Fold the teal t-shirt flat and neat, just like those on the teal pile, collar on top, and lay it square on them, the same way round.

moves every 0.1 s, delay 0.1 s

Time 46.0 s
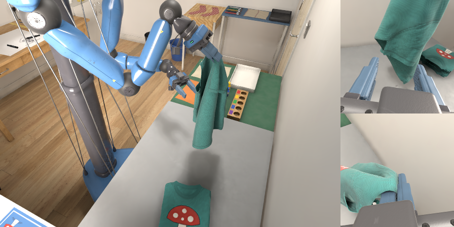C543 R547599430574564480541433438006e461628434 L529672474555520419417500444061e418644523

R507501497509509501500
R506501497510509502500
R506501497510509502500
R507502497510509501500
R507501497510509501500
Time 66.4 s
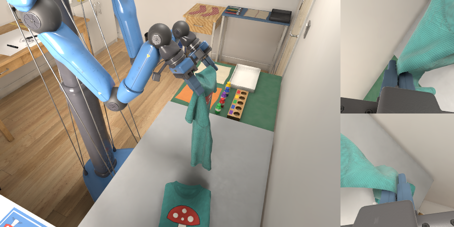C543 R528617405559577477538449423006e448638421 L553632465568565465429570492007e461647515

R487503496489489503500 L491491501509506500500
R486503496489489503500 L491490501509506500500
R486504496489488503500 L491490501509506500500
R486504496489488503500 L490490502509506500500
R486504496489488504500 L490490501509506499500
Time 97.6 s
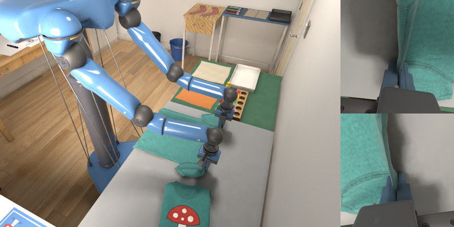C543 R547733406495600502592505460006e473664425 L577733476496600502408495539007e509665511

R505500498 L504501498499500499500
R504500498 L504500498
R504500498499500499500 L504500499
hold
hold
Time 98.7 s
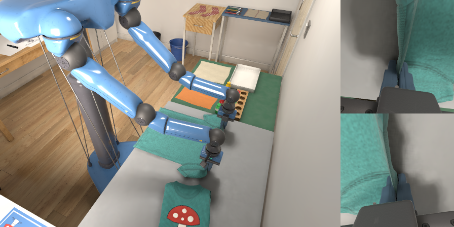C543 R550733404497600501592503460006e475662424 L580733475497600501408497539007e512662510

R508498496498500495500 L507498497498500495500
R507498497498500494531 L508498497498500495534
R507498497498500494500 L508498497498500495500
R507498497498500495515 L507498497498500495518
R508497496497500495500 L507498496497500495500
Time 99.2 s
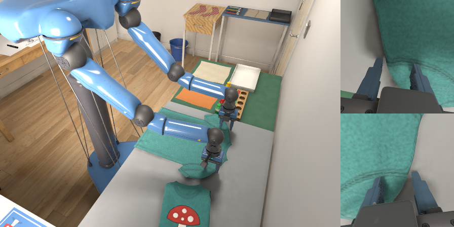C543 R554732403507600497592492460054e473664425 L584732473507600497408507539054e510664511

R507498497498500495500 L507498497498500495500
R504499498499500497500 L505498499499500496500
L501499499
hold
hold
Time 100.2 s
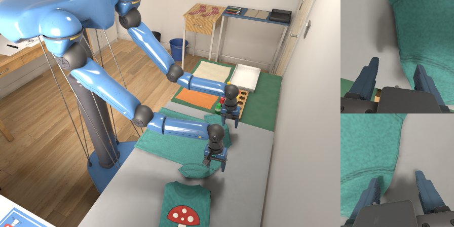C543 R558725401515599494591484461060e472665425 L589725471515599494409516539060e509666511

R498472499 L499472501
R496472500 L497473503
R494473501501500501500 L496473504501500501500
R491473501 L494473506
R490473501 L492473507500500501500
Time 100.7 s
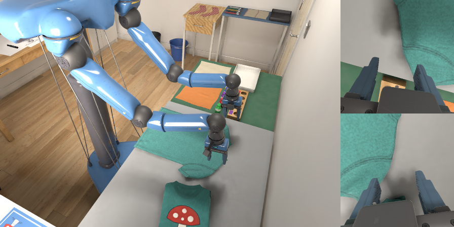C543 R556709401515599494591484461060e472665425 L587709472515599494409516539060e509666512

R487474502500500501500 L489474509500500501500
R484474502 L488474510
R481474503500500501500 L486475511501500501500
R480476504501500501500 L484476512
R484482503 L487482510500500501500
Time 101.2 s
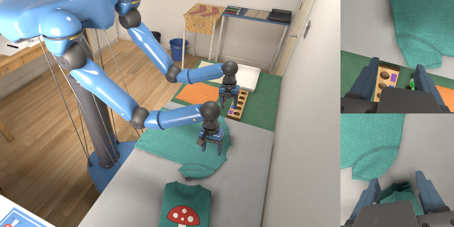C543 R548695402514599494591485461060e469668425 L581695478514599494409515539060e507668513

R492491501500500501500 L493491505
hold
hold
R500500500
hold
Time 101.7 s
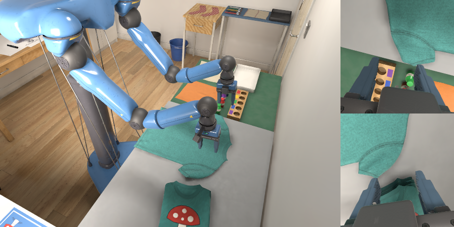C543 R545691402513599494591486461060e468669425 L578691480513599494409514539060e506669514

hold
hold
R500500501
hold
hold
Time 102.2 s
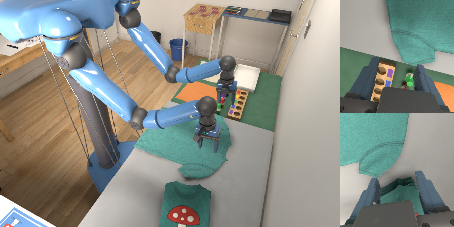C543 R545691402513599494591486461060e468669425 L578691479513599494409514539060e506669514

hold
B500500501
B500500507
B500500518
B500500532
B500500544
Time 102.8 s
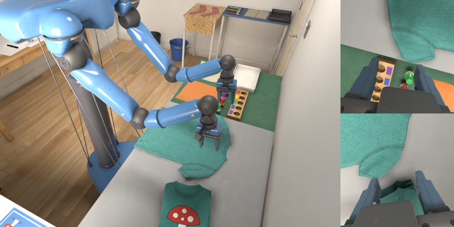C543 R547691406513599495592486463060e470669427 L579691483513599495408514537060e506669517

B500500554
B500500562
B500500568
B500500571
B500500573
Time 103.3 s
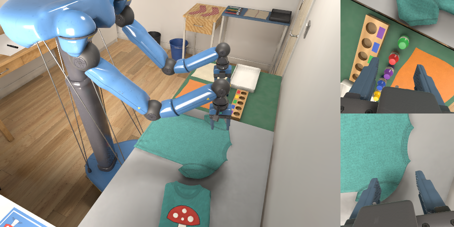C543 R564691437514599498598486484060e485669441 L578691520514599498402514516060e500669537

B500500571
B500500568
B500500561
B500500553
B500500543
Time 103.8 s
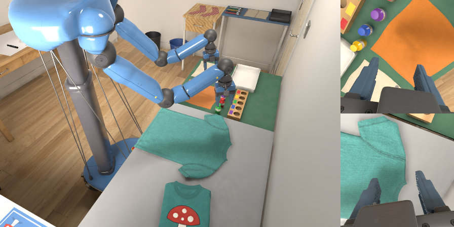C543 R575691481514599501598486510060e497669463 L567691564514599501402514490060e487669559

B500500532
B500500519
hold
hold
R500500499501504500500 L497501497500499499500 B500500500
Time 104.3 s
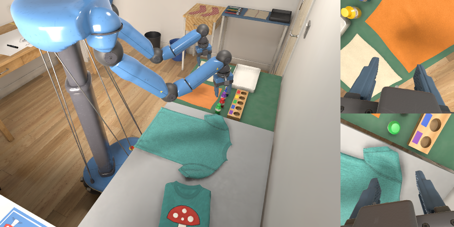C543 R576691498514599503597486520060e501669472 L559691580514599503403514479060e480669567

R500500499501508500500 L494503495499498499500
R499500499502512500500 L491505494498497498500
R499501499503516501497 L488506492498496498497
R500502498503518501500 L487506490499496498500
R500502497502518500500 L487506489499496498500
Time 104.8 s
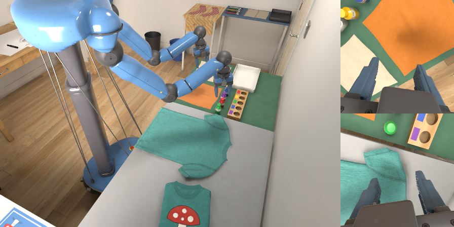C543 R576691497514599503599486502060e501669472 L556693577517599501405517475060e476673566

R500502497502517500500 L488506489498496498500
R500502498503517500500 L488506490498496498500
R500502498503518501500 L488506490498495498500
R500502498503518501500 L487506490498495498500
R501502498503517500500 L487506490498496498500
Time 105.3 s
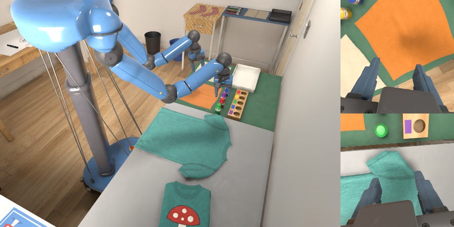C543 R577693496514599503594488467057e500670471 L549697571521598500408520466057e468679563

R501503497502517500497 L488506489498496498497
R500503497502517501500 L488506489498496498500
R500504498503518501500 L488506489498496498500
R501504498503518500500 L488506489498496498500
R501504498503517500500 L488506489498496498500
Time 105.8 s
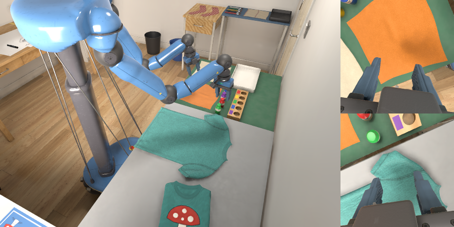C543 R577695495514599504577491437054e500670470 L542700565525597498412522458054e459684560

R500503498503517500500 L488506489498496498500
R500503498503517500500 L488506488498496497500
R501504498502517501497 L488506488498496497497
R501504499502518501500 L488506488499496498500
R501504499503518500500 L488505488499496498500
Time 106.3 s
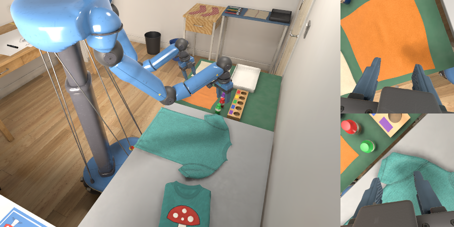C543 R577697493514599504552496415054e499671469 L535704559530595497417525450054e449689558

R501505498503517500500 L488506488498496498496
R501504498503517500500 L488506488498495498500
R501504498502517501500 L488505488498495499500
R501504498502517501500 L487505489498495501500
R501504498501518501500 L487506488498495502500
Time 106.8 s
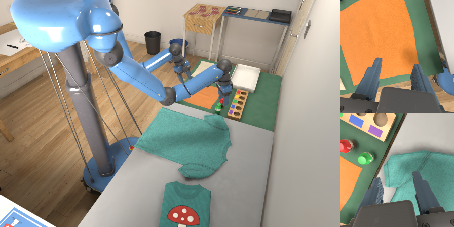C543 R578700493515599504520500402051e499672469 L529707552534594497422526442050e440691556

R501506498501518502500 L487506488498494503500
R501506498501517502500 L487506487498494503500
R501506498501517501500 L487506487499494503500
R501505498501518501500 L487506487499494503500
R501506498501518502500 L487506487498494503500
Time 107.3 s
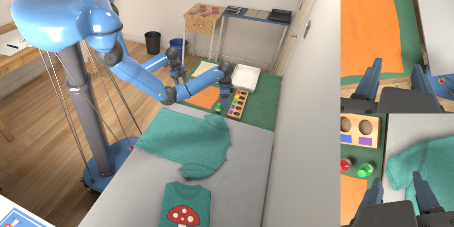C543 R579703492513599501486503401051e499671469 L522711545529596498428520433050e435692555

R502507498501517502500 L487506487498495503500
R502507498501517501500 L488505487498495503500
R501507498501518501500 L488505487498494503500
R501508498501518502500 L487506486498494503500
R501508498501517502500 L487506486498494503500
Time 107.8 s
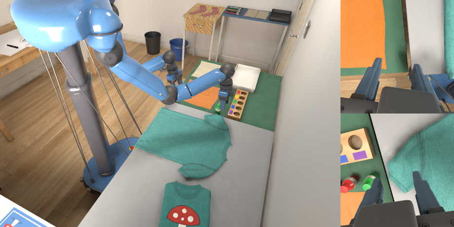C543 R580707491510600499453504412051e500670469 L515714538524597498436514425050e431693554

R502507498501517501500 L487505486498494503500
R502508498501517501500 L487505486498495503500
R502509498501518502500 L487506486498495503500
R502509498501518502500 L487506485498494503500
R502508498501517501500 L487505485499494503500
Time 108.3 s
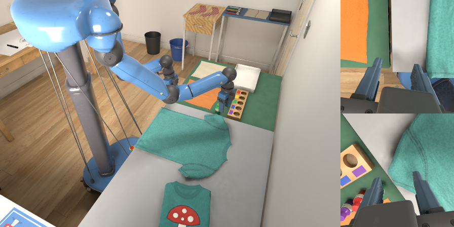C543 R581712489505600498426503433051e502668469 L508717530519598497444508418050e427693554

R502508498502517501500 L488505486499494503500
R501509499502517501500 L488505485498494503500
R502509499501518501500 L487505485498495503500
R502510498501518502500 L487505485498495503500
R502509498501517502500 L488505485498494503500
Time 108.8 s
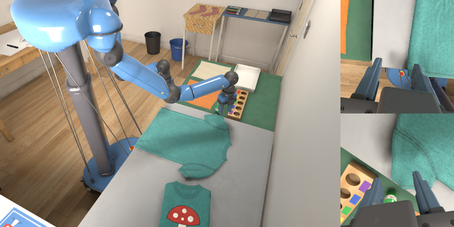C543 R582717489502600499408502462051e504667468 L501720521514599496453503412050e425693554

R502508499501513501500 L490504488498495502500
R501505500500509501500 L493503492499497501500
R501502500500505500500 L496501496
L499500499
hold
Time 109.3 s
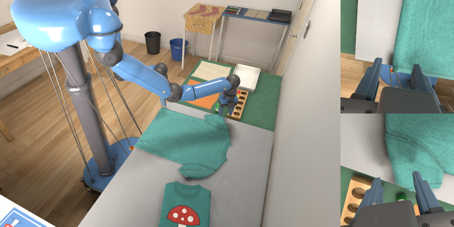C543 R583721488500600500401500483051e506665468 L496722516511599495460500408050e424693554

hold
hold
hold
R500500500 L501500500
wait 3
R500504500 L500504500500500502500
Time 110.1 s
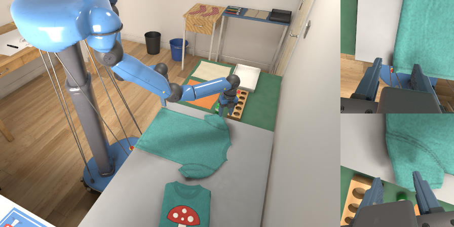C543 R583721488500600500401500483051e506665468 L496722516511599495460500408050e424693554

R500509500 L500509500501500503500
R500515500 L500514500502500503500
R500520500 L499517500502500504500
R500521500 L499519500502500504500
R500520500 L500518500503500504500
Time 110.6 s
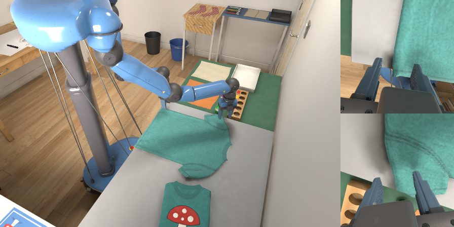C543 R583727488500600500401500483051e506665468 L496728516506600497460500408050e426693553

R500516500 L500515500502500504500
R499512500 L500510500501500503500
R499506500 L500505500
hold
hold
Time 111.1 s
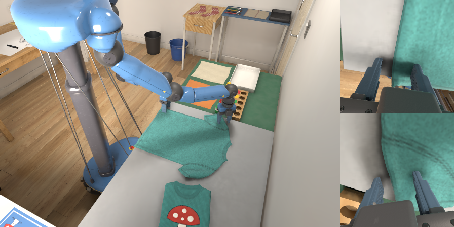C543 R583735488500600500401500483051e506664468 L496735516500600500460500408050e427693552

R500501500 L499501500
R500502500 L500502500
R500502500 L500502500
R500502500 L500502500
hold
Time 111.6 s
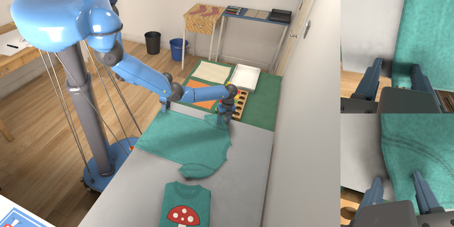C543 R583736488500600500401500483051e507664468 L496736516500600500460500408050e427693552

L500501500
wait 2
R500501500 L500502500
R500502500500500500493 L500502500501500500494
R499501500 L499502499
R497501499500500500487 L499502498500500500488
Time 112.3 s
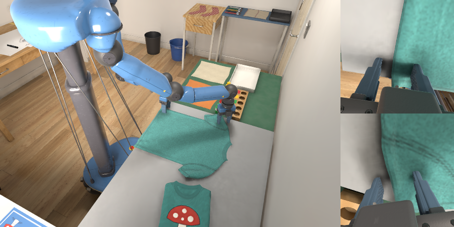C543 R583736488500600500401500483051e507664468 L496736516500600500460500408050e427693552

R496502499 L498502497
R496501499500500500491 L498502497500500500482
R496501499 L498502497
R497502500500500500494 L498502497501500500494
R497501500 L498502497
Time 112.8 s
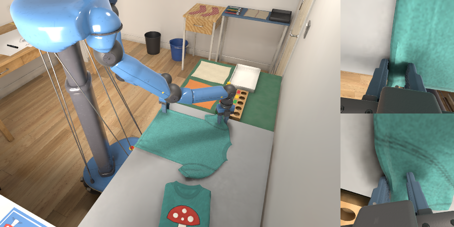C543 R581736488500600500401500483025e505666468 L496736514500600499460499409026e427693552

R496501499500500500493 L499502497501500500493
R496502499 L498502497
R497501499500500500494 L498502497500500500494
R496501499 L498502497
R496502499500500500496 L498502497500500500496
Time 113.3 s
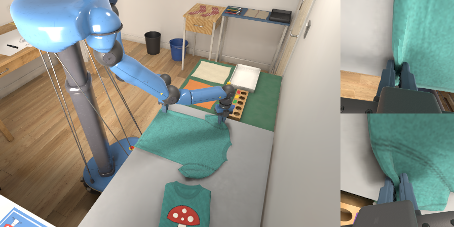C543 R579736487500600500401500483012e503668467 L495736512500600500460500408012e427693552

R497501500 L498502496
R497501500 L499502497
hold
hold
R499501500500500500495 L499502500500500500495
